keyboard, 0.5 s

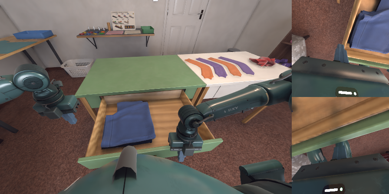R 145 460 122, 1 95 -31, 100 -1 1, 0. L -306 351 230, 0 100 0, 99 0 15, 0. Base. Head -9 43. Camera 551, 0 68 73, 100 0 0

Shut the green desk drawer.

R> a1 f1 w7 i1
